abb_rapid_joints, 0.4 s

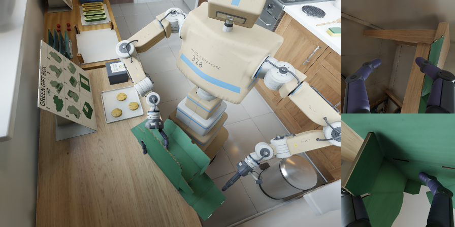R joints 77 18 -101 93 -16 -32 -19, 510 39 780, 56 60 -57, -82 50 -28, 85, tips 0 -51 146, 0 50 147. L joints 71 81 -124 122 18 -32 -103, 397 387 713, 74 -12 -66, 66 -11 75, 70, tips 0 44 146, 0 -43 147. Torso joints 380. Base. Camera 778 284 1608, -47 -33 -82, -65 76 7
T_ROB_R: MoveAbsJ [77.0,18.2,-100.6,93.1,-15.7,-31.6,-18.9], vmax, fine, tool0;
T_ROB_R: g_MoveTo 84.8;
T_ROB_R: Set_thumb [0.0,-51.2,145.8];
T_ROB_R: Set_index [0.0,50.2,146.6];
T_ROB_L: MoveAbsJ [70.5,80.8,-123.6,121.8,17.7,-32.2,-102.5], vmax, fine, tool0;
T_ROB_L: g_MoveTo 69.6;
T_ROB_L: Set_thumb [0.0,43.5,145.7];
T_ROB_L: Set_index [0.0,-42.7,146.5];
Set_torso [380.3];
Set_base [0.0,0.0,0.0];

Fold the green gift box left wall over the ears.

T_ROB_R: MoveAbsJ [76.3,17.5,-101.4,92.4,-14.5,-32.4,-20.1], vmax, fine, tool0;
T_ROB_R: g_MoveTo 92.9;
T_ROB_R: Set_thumb [0.0,-49.6,146.1];
T_ROB_R: Set_index [0.0,60.1,146.3];
T_ROB_L: MoveAbsJ [70.4,74.3,-121.6,114.1,15.4,-31.2,-97.6], vmax, fine, tool0;
T_ROB_L: g_MoveTo 69.3;
T_ROB_L: Set_thumb [0.0,43.3,145.5];
T_ROB_L: Set_index [0.0,-42.6,146.6];
